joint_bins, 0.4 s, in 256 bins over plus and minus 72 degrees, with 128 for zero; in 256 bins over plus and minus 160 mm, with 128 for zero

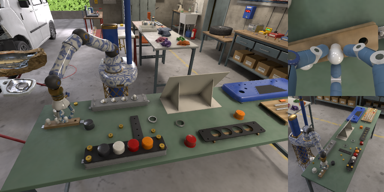R joints 38 54 9 72 -10 54 -73, 542 -320 50, 0 -1 -100, 70 71 -1, 27, tips 0 -22 146, 18 11 146, -19 11 147. Torso joints 585. Base. Camera 1321 2 700, -81 17 -57, 20 98 1

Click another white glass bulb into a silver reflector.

128 128 128 128 128 128 128 13 128 127 128 129 128 128 130 127 128 128 128 128 128
